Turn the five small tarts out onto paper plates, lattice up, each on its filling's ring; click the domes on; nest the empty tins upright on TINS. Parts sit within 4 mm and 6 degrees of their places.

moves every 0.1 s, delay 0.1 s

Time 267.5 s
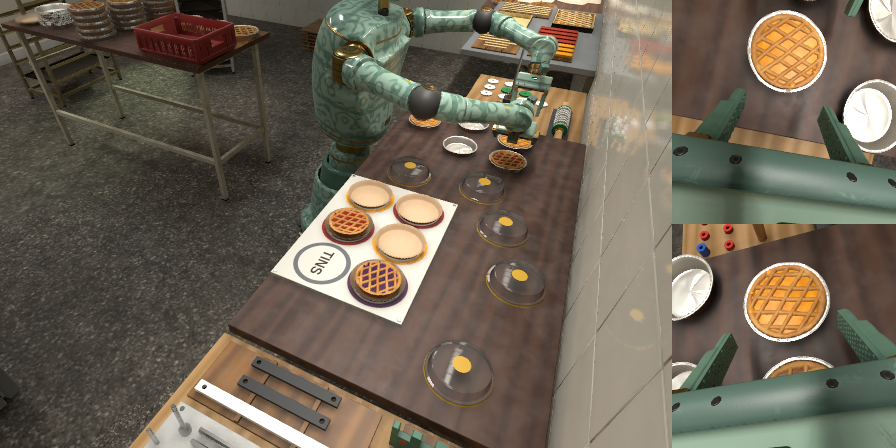C541 R652681569533571563589500454110e563628529 L668672598477587456411500546080e646619686

R502510502 L499515497
R504518503 L498525495
R505521504 L497531493
R505520506 L497530493
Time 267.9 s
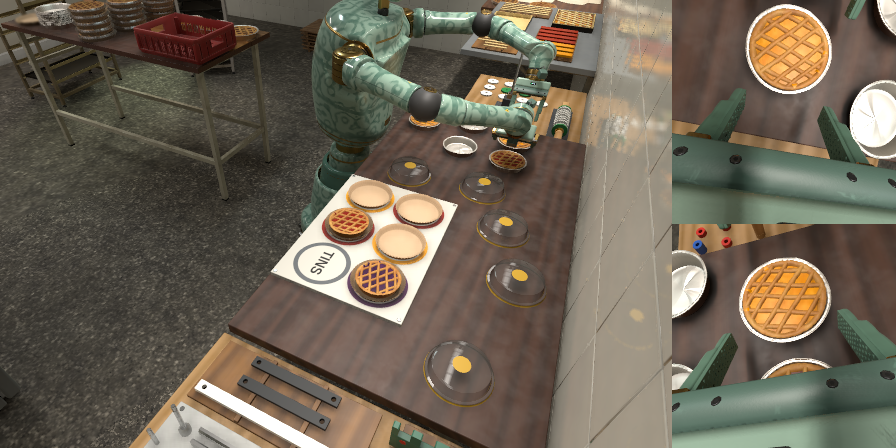C541 R653687570533571563589500454110e565633531 L667680596477587456411500546080e645625684

R505516508 L497526493
R504511510 L496520492
R504506509 L495513492
R503502507 L495506493
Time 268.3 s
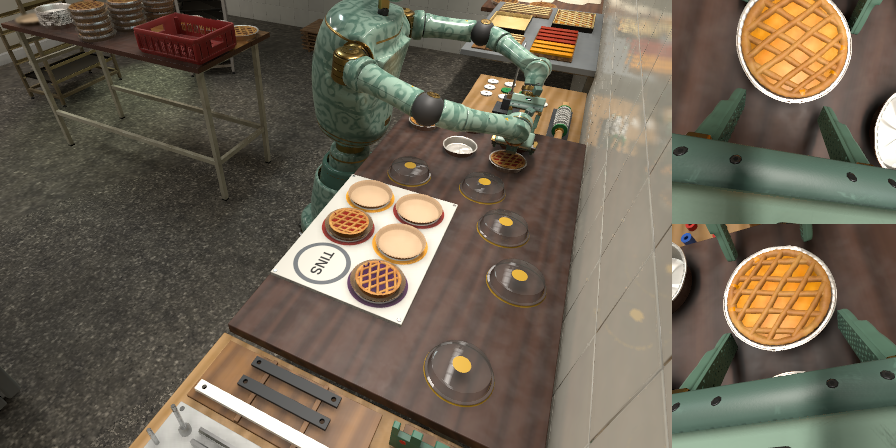C541 R655693573533571563589500454110e567636534 L666691593477587456411500546080e645630680

R502502507 L497503495
hold
hold
hold
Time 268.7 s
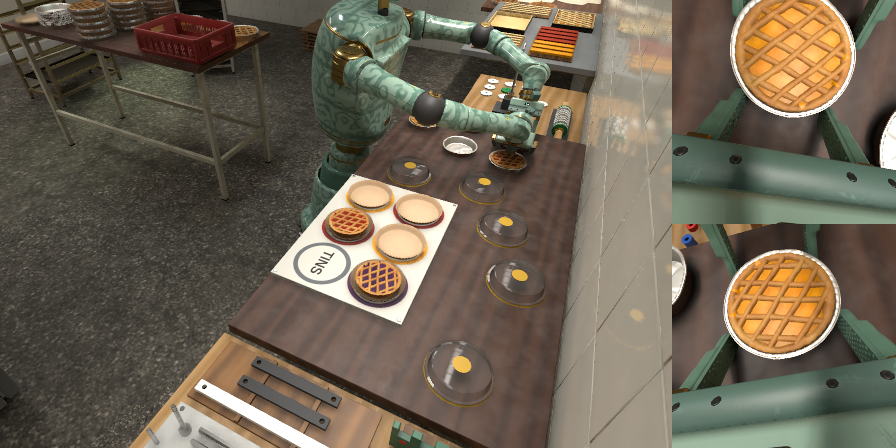C541 R656693574532571563589501454110e568636535 L665692591477587456411500546080e644631679

hold
R502500503
R502498504
R502495505
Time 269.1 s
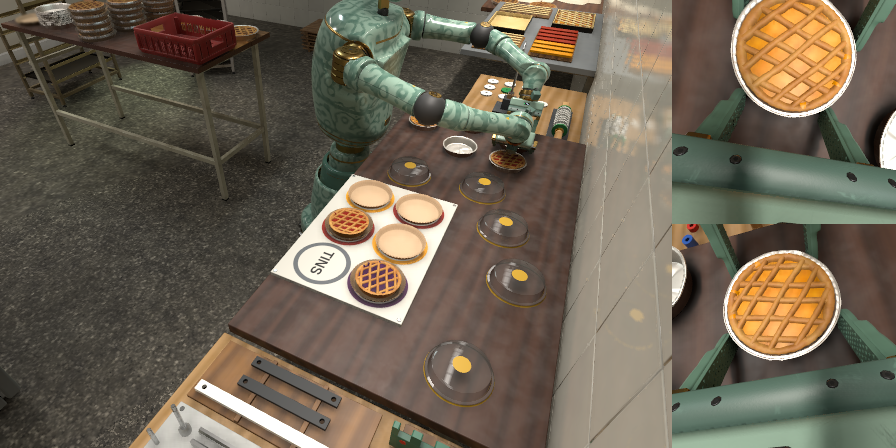C541 R656693575532571563589501454110e569636535 L665692591477587455411500546080e644631679

R501491504
R501489504
R501489504
R502490506
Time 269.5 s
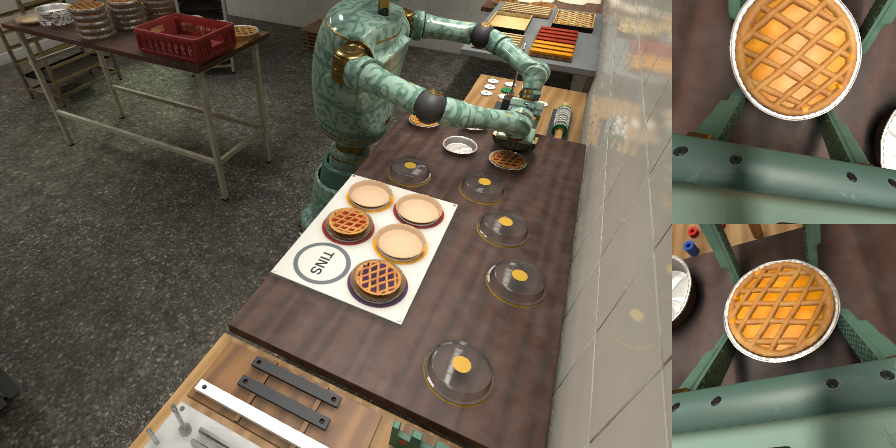C541 R657690576533571562589500454110e569634535 L665692591477587456411500546080e644631679

R502491507
R503492508
R504494509
R504496509
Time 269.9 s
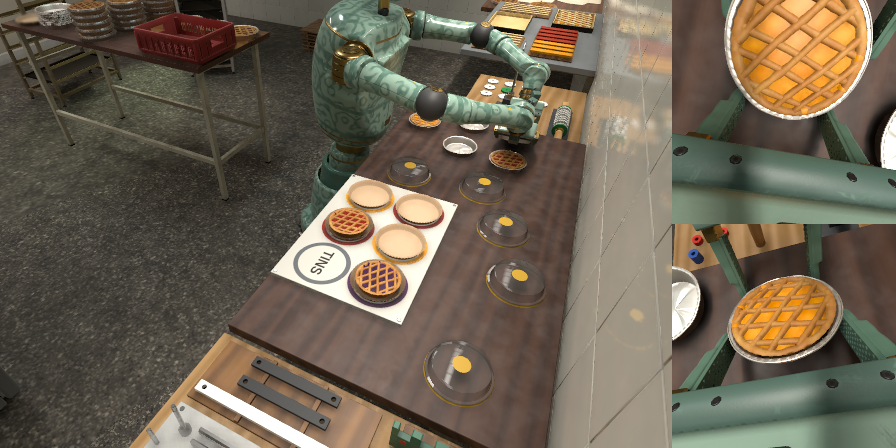C541 R658687579533571562589500454110e570632536 L665692591477587456411500546080e644631679

R504499510
R504501511
R504503510
R502503508
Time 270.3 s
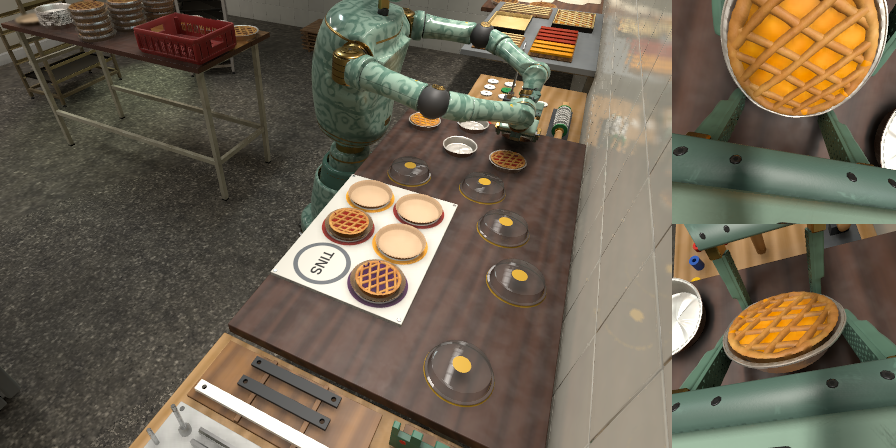C541 R660686582533571562588500453110e572632538 L665692591477587456411500546080e644631679

R501503506
hold
hold
R499500501500500500497
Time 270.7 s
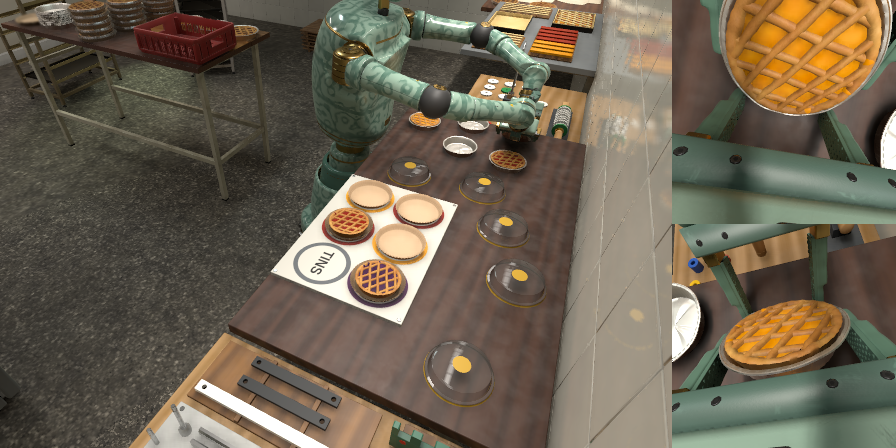C541 R661687584533571562589500454110e573633539 L665692591477587456411500546080e644631679

R499500501500500500496
R499500500500500500509
R499500500500499500497
hold
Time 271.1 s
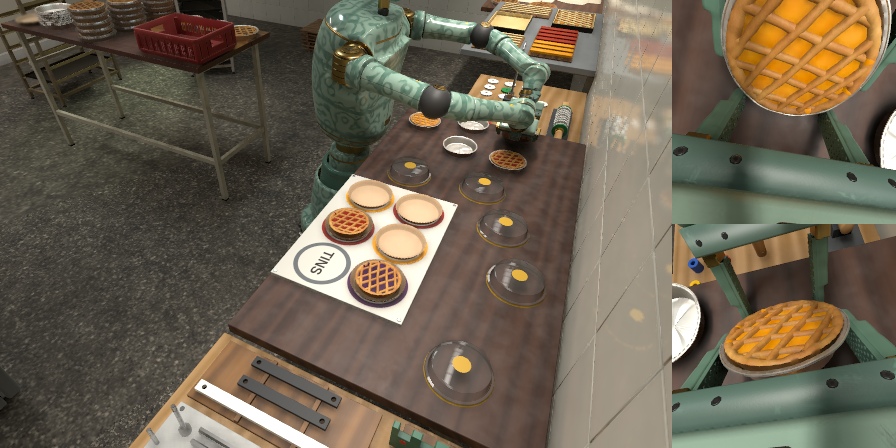C541 R661687584533571562589500454109e573633539 L665692591477587456411500546080e644631679

hold
R499499501500500500496
R499499501500500500509
R499499501500500500497
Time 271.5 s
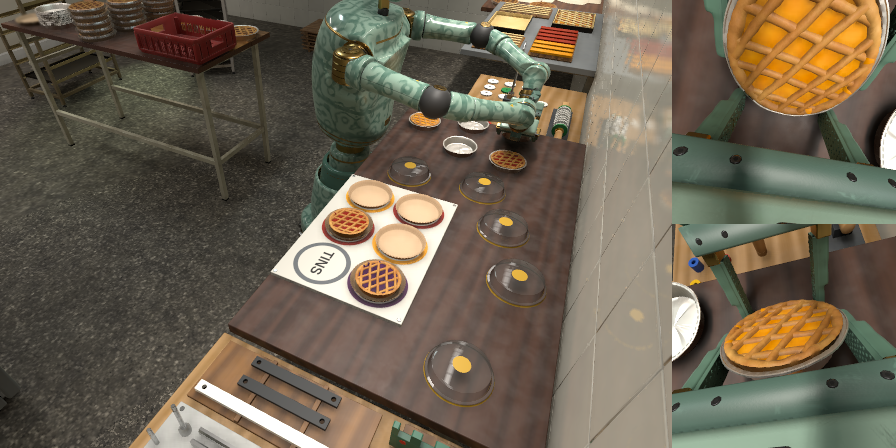C541 R661687584533571563589500454106e573633539 L665692591477587456411500546080e644631679

R499499500500500500496
R500499500500500500509
hold
hold
R499499500500500500504 L501496504
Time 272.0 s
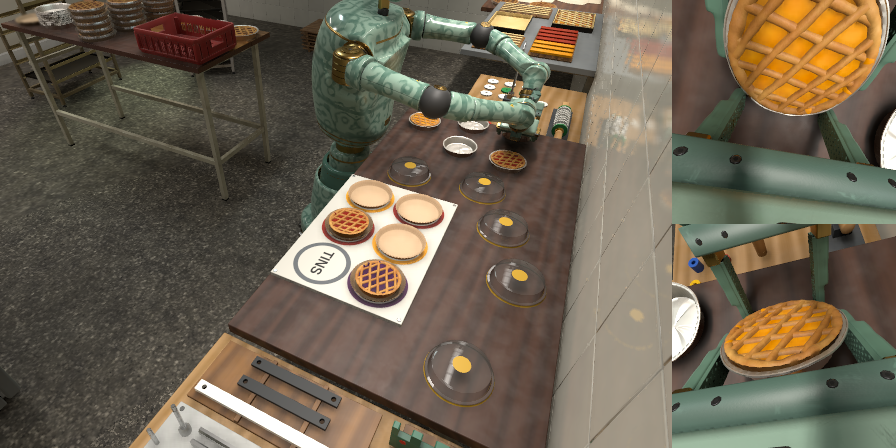C541 R661687584533571563589500454106e573633540 L665692591477587455411500546080e644631679

L503493508
L505489514500499501500
L505486518500499503505
L503482519499497508500
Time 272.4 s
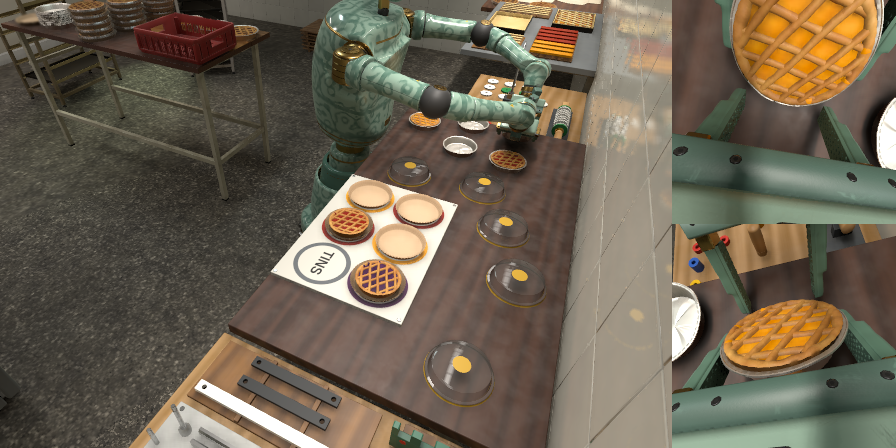C541 R661687584533571563589500454105e573633540 L666689595476586455411499545083e645629684

L500480518499494513500
L494481514499490519500
L488482510499488524500
R499496500 L485483507498487527500
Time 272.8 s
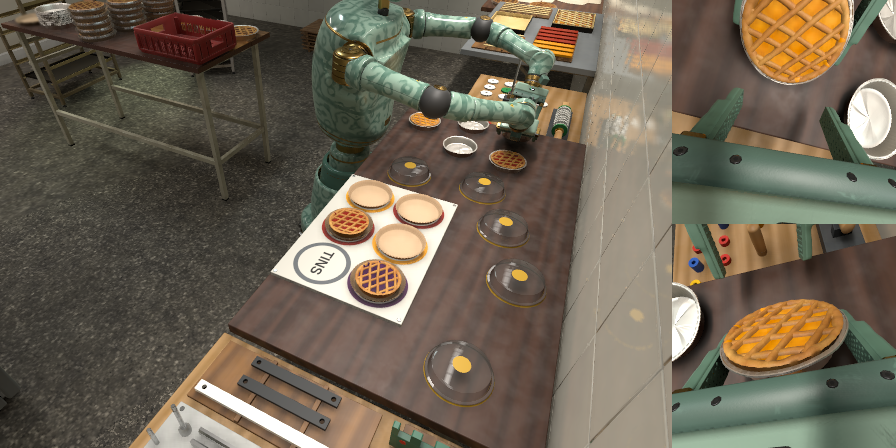C541 R661687584533571563589500454106e573633540 L666681602463579451409479535085e646629690

R498492500501500500500 L484483505498486529500
R495484500503500498500 L484483505498486529500
R491477502507500496500 L485481505498485529500
R485469507514500493500 L484481504498485529500
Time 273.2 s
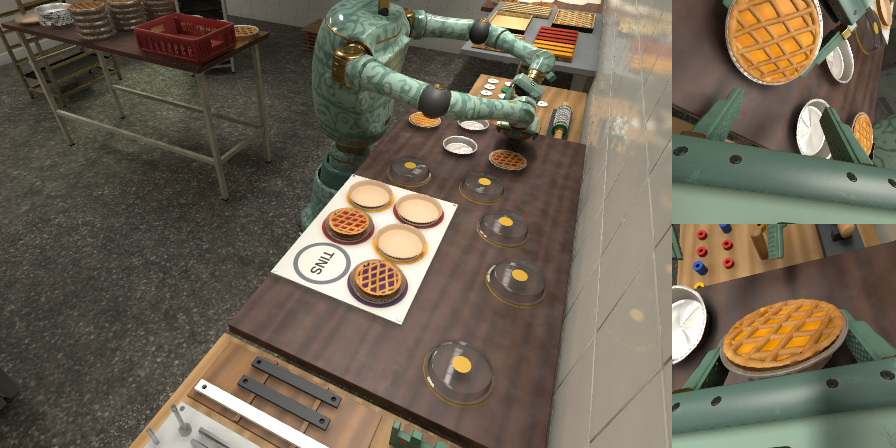C541 R660683584534568565589500454105e570632536 L659673604445557439420442517085e646634697

R479463511520500490500 L485482505498486529500
R473460514525499487500 L486482505497486529500
R470458516529499486500e464532479 L487481504497486528500e494512527
R472461514527499487500 L488481505498486528500
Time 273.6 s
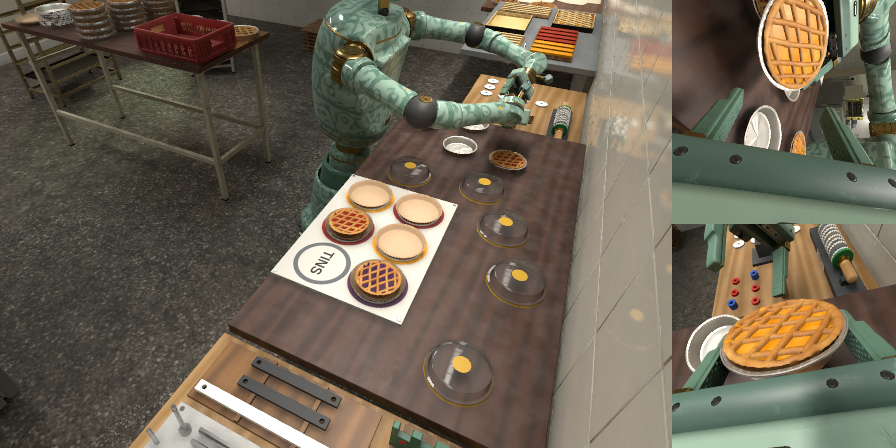C541 R650668590543539582589500454105e555641525 L653665607440530426451413504085e644640708

R476467511523499488500 L489482505498486528500
R482477509517500491500 L491485505498487525500
R488485506511500495500 L493487504498490520500
R494492503506500497500 L494490503498493515500
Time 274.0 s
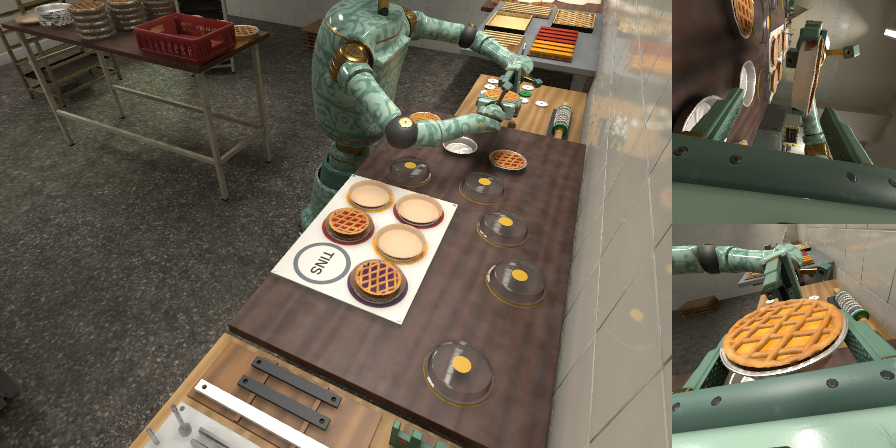C541 R641655595546507588589500454105e547651523 L649658609449507414487401499085e640645719

L496494502499495510500
hold
hold
hold
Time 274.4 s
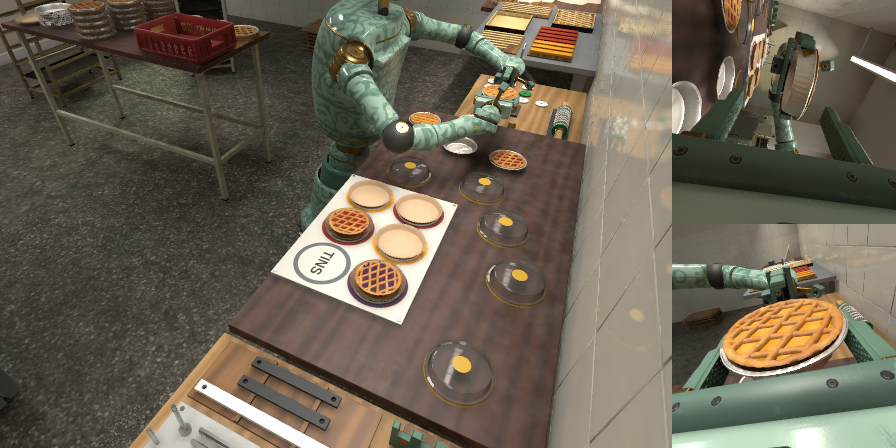C541 R641654595546503589589500454105e546653524 L648656609454500411500400500085e639646722

L499499500500500500500
hold
R499499500
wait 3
R499499500500500500509 L497500496
R499499500500500501500 L494500490
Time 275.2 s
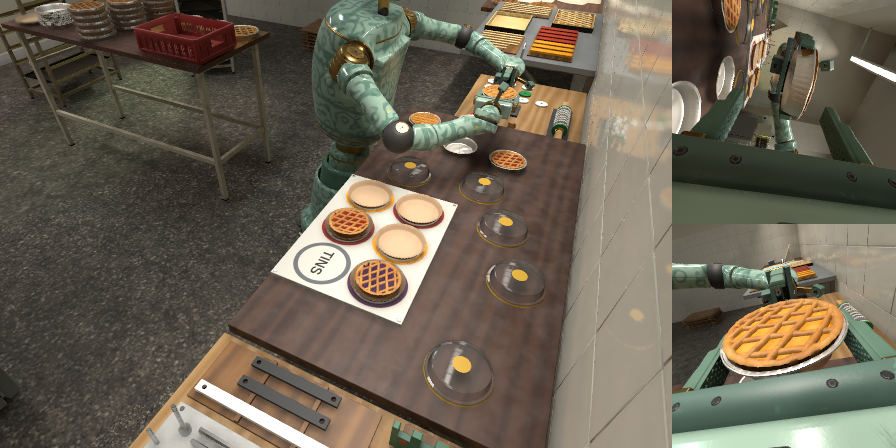C541 R641654595546503589589500454105e546653524 L648656609454500411500400500085e639646721

L491500483
R499500501499500501500 L488501477
L486501473
R499499500 L485501472
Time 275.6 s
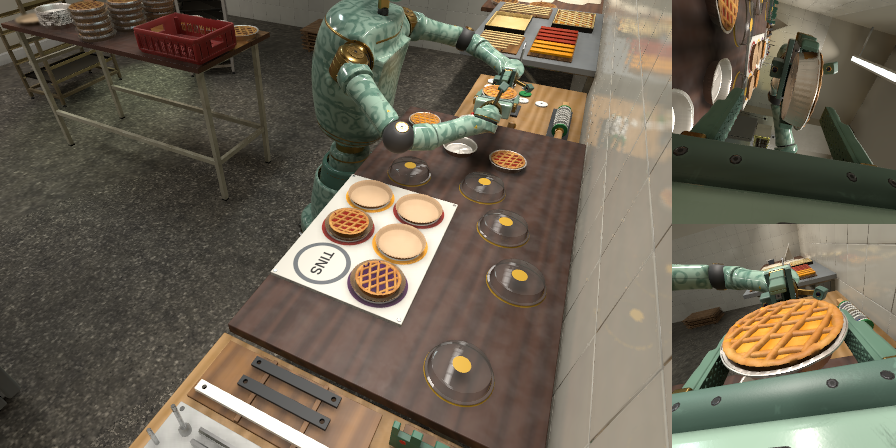C541 R640654595546504589589501454106e546652523 L644656601454500411500400500085e641648715

L486501474
L488502478
L492503485e502500488
L495503491
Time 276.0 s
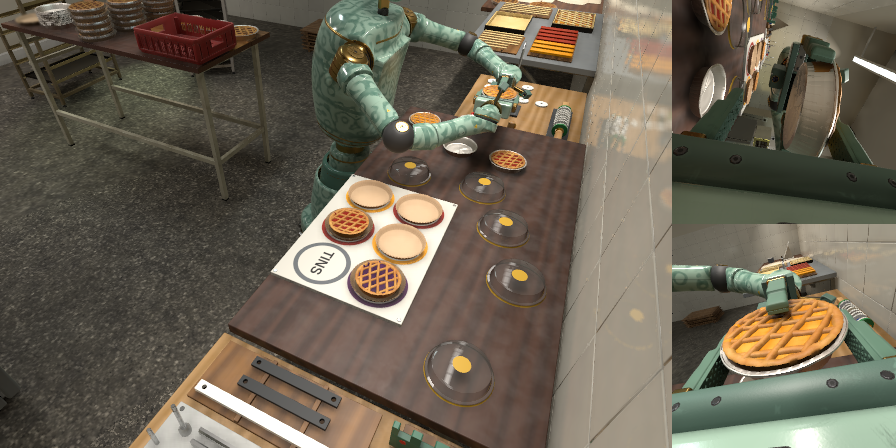C541 R640654595546505589589501454106e546652523 L638657590454500411500400500085e642649708

L497502496
L498503499
R499499500501500503500 L498501501501500502500
R499498501503500506500 L498500501503500505500
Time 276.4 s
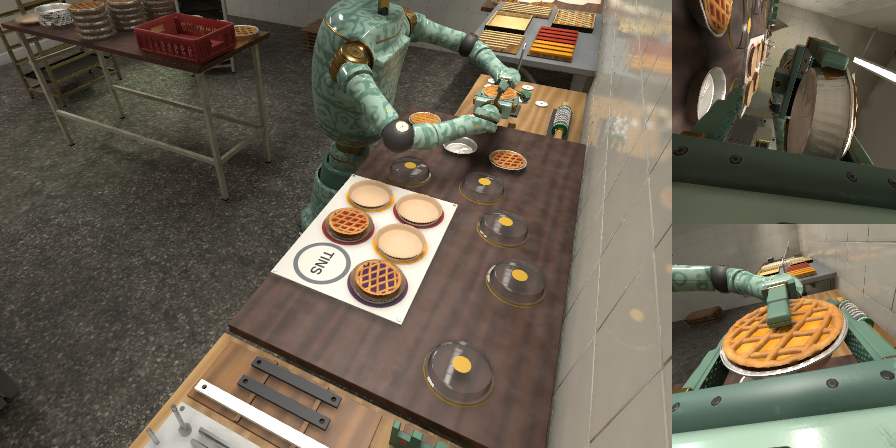C541 R640654595546505589589501454106e546651523 L637658588454500411500400500085e642650707

R499498501506500510500 L497500502505500510500
R499499501508499516500 L495500502508500516500
R499499501511499522500 L494498503511500522500
R499498501514500527500 L492497504514500527500
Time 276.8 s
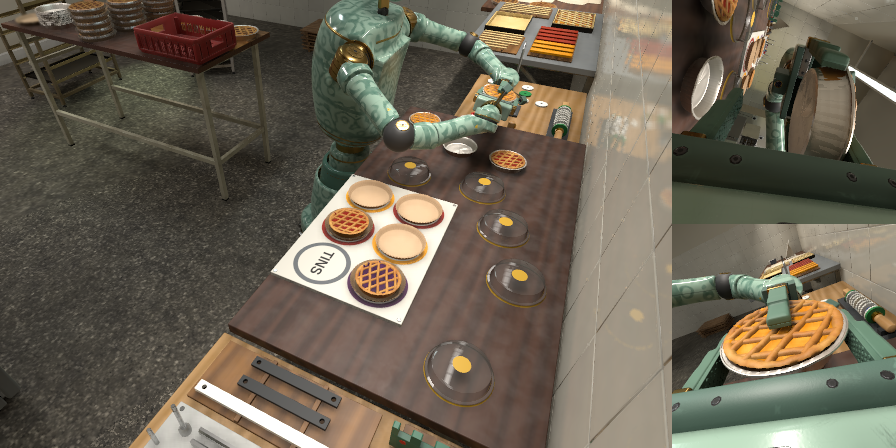C541 R640654595545505589587523456106e547650523 L636658589454500411520402490085e642648708

R498499501516500532500 L491495504516500533500
R498499501518500536500e503488497 L491493504518500536500
R498499501519500537500 L492491504518500537500
R498498501519499537500 L493490504518500538500
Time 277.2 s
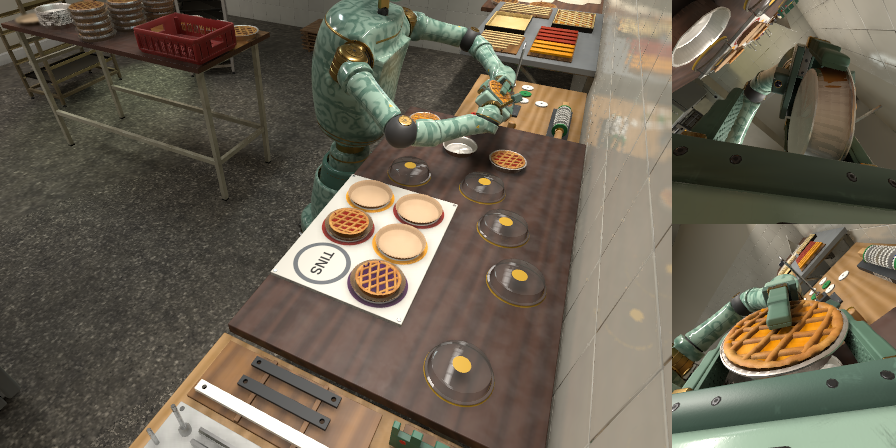C541 R640654595543503590562572468106e548645522 L632656591454500411563429468085e643642710

R498498501519499537500 L495490503518501538500
R499498501518500538500 L496489502519501538500e504477499
R499498501518500538500 L497488501519500538500e503476499
R498498501519499537509 L499488500519500537500e502477498
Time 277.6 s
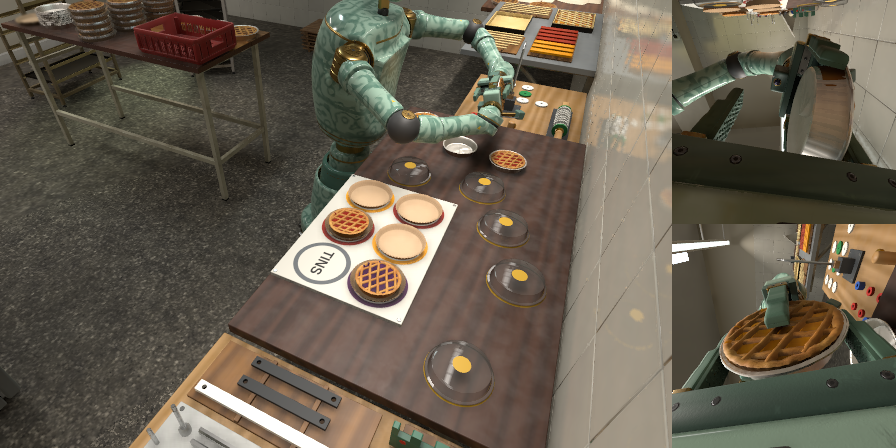C541 R639654596542501591511599494106e549641521 L630652592454500411588486454085e645633710

R499498501519499537500 L501488499518500538500e502478496
R500498500519500538500 L502489499518500538500
R500497500519500538500e502487499 L504489498518500538500
R499497501519499537500 L505489497519500538500
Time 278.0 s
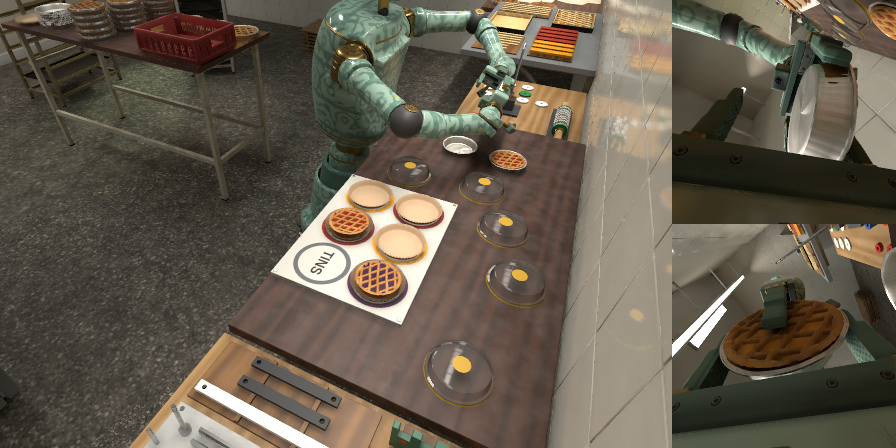C541 R639653595542498591456587522106e550637521 L631648591454500411578548460085e645624708

R499498501518499537500 L505491497519501537500
R500499500518499537500 L507493497518500537500
R501498500517500534500 L507494496516500534500
R501499500515500530500 L506495496514500530500
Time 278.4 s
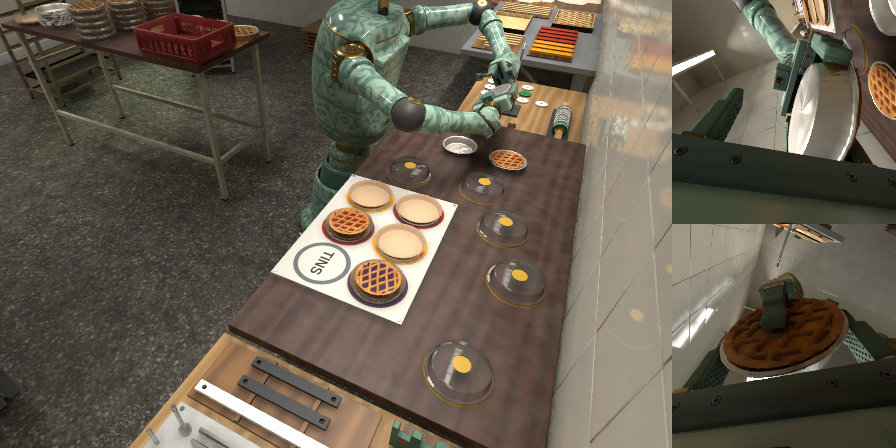C541 R639652595543496590419541541106e551632521 L635644590454500411537591481085e645615704

R500499500512500524500 L505496497512500524500
R500499500509500518500e503490501 L504497498509500519500
R499500500506499513500 L502498499506500513500
R499499500503499508500 L501498499503500507500
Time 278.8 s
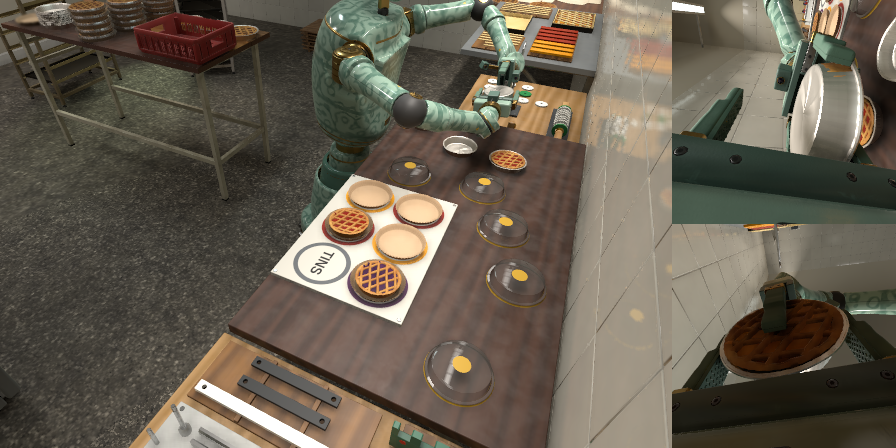C541 R640652595545495589411505546106e552629521 L637644589454500411505600498085e645612700

R499497500 L500499500501500503500
R499493501 L500499500
R499484501500500500500
R499478501
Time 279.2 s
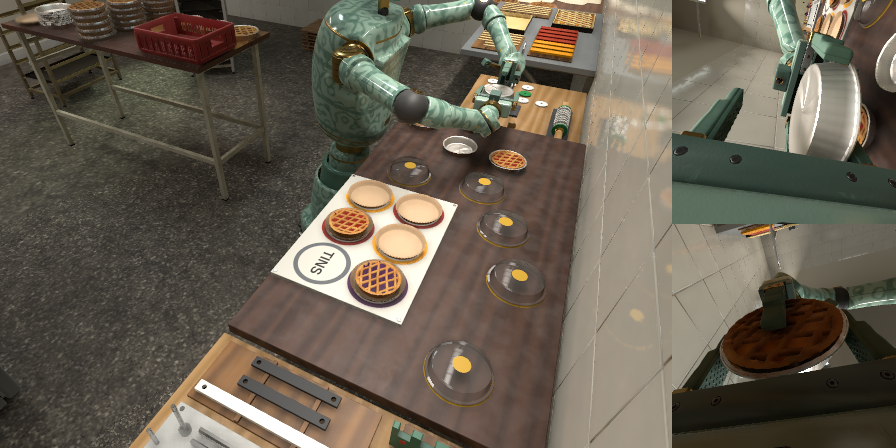C541 R640650595545496589411499545106e552626521 L637643588454500411500600500085e645612700

R499480500
R499485500
R499491501
hold
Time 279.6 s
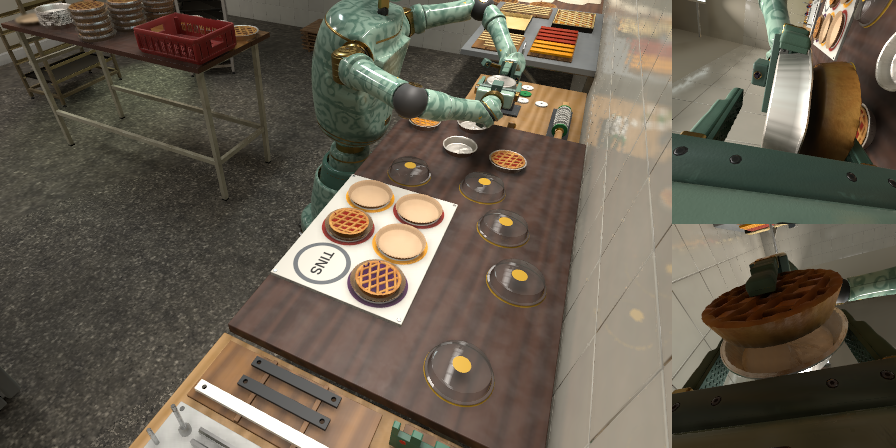C541 R640642595545496589411499545106e551622521 L637643588454500411500600500085e645612700

hold
R500499500
R499499498
R495499491
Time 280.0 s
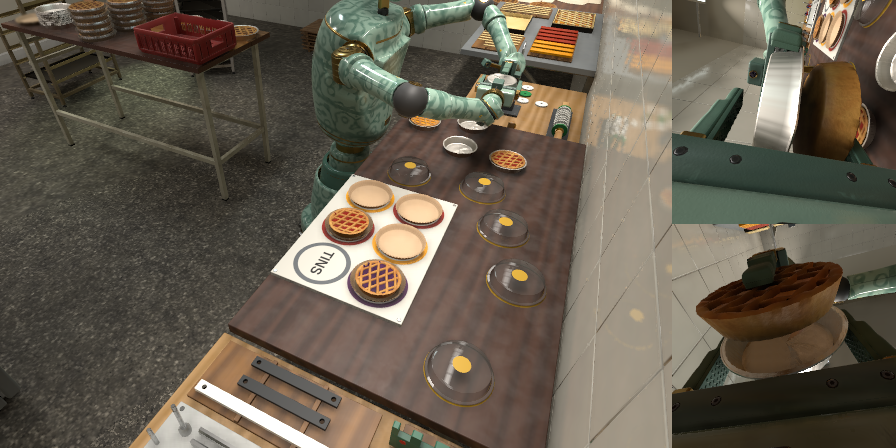C541 R640642595545496589411499545106e551622521 L637643588454500411500600500085e645612700

R490500482 L499499500500500500497
R483500468
R478499458
R476499453 L499499500500500500497
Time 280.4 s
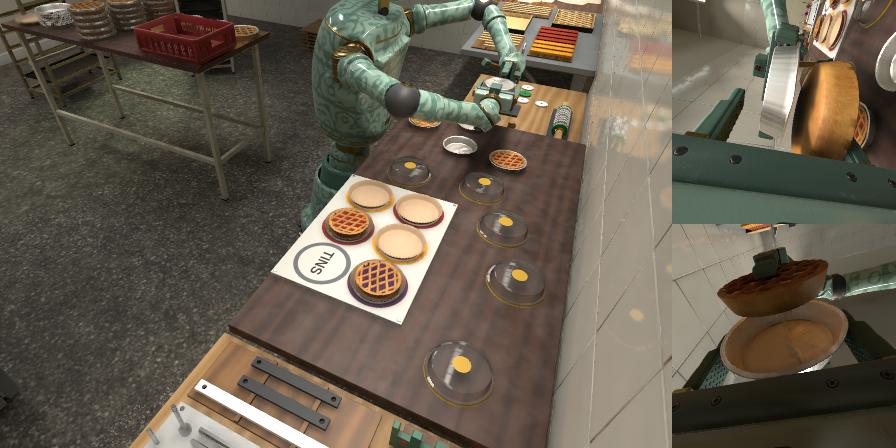C541 R633642582546496589411499546106e541621516 L637643588454500411500600500082e645612700

R477500454
R481499464498500496500 L499499501500500500497
R487499476496500492500e487499496
R494500488493500485500 L500499501500500500497
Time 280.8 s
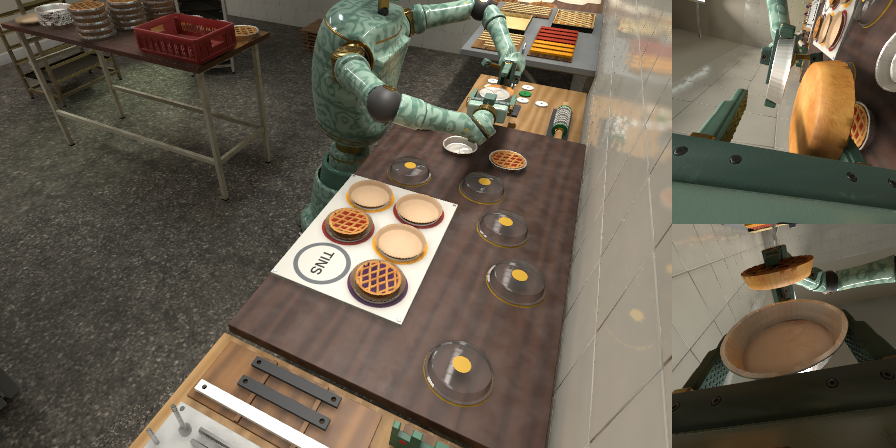C541 R625642566545495589411505546106e531621513 L637643588454500411500600500076e645612700

R498500496489501478500
R499499499485502469500 L500500502500500500497
R499499500482502462500 L500501504
R499499501480503458500 L502502508500500500497
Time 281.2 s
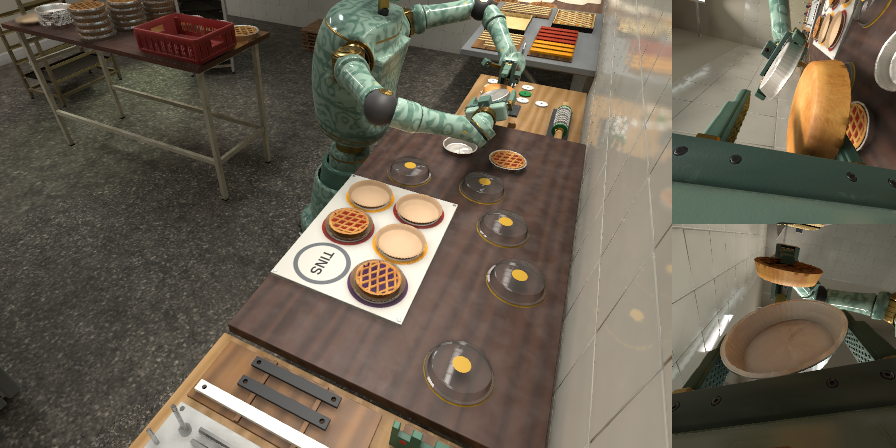C541 R624642565545495589425552540106e530625513 L637644589454500411500600500071e645612701

R500499501478503457500e496509499 L504503512
R501501501477503456500 L506503517500500500497
R503503503476502456500 L507504521e499508518
R507507505474501457500 L509506525500500500497e498508521
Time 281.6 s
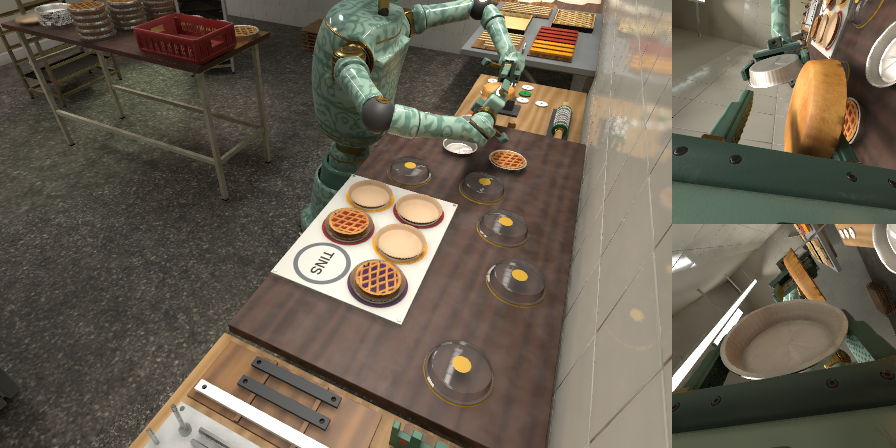C541 R625643566545497589477596515106e530630512 L640645596454500411500600500065e645613707

R511510507472501458500 L511508528e497510523
R515515510470499459500 L512508530500500500497e496511524
R518519513468497460500 L511508531
R522523515466495461500 L511508530500500500497e494510523
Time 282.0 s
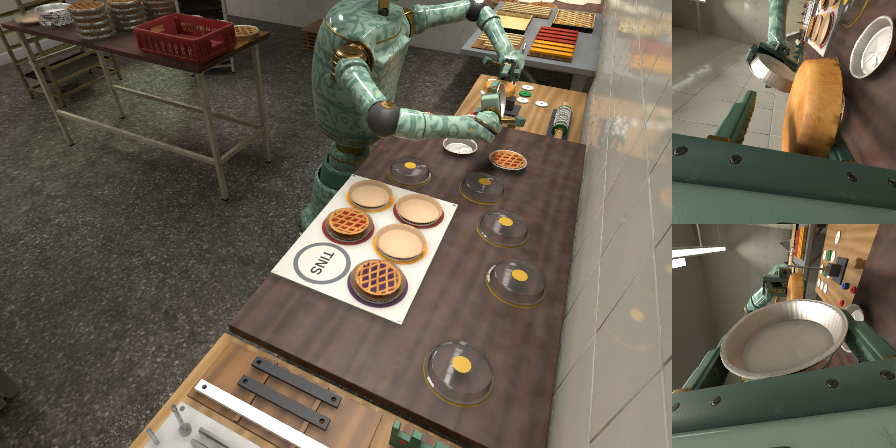C541 R632649570544510589538588471106e536634514 L645649609454500411500600500059e643617717

R524525516464493462500 L511507529e494511521
R526527517464490465500 L509507526500500500497e495507516
R527527518466488469500 L507506522
R527527517469488476500e533492518 L506504517500501500497
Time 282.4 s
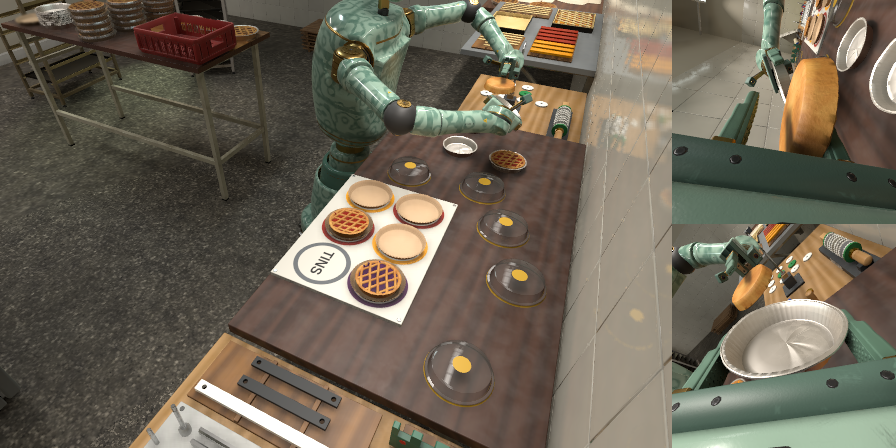C541 R643661577542534584579533448106e549634520 L650653620454500411500600500054e641621725

R526527517473489483500e533490520 L505503514
R525527517477492491500e533490523 L503502509500500500497
R524527516481495498500 L501501505
R522523514485498502500 L500499503499500500497
